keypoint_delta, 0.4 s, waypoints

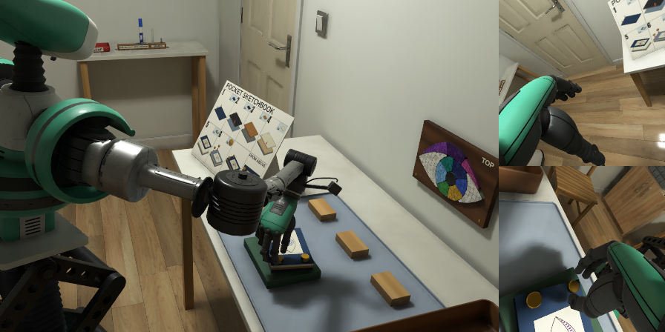R 92 693 913, 1 100 1, -56 1 -83, 32, tips 15 23 124, 23 70 125, 6 70 125, -10 40 66, -21 39 60. L -550 384 1505, 0 100 0, -69 0 -72, 96, tips 15 12 123, 21 -106 124, 4 -106 125, -13 -107 122, -28 -104 102. Base. Camera 771, 2 45 89, 100 -3 0

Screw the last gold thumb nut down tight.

R500501500450501509549500490t500500500i501500500m500499500r500500499l500500500 L500500499499499500499500500 B500500500
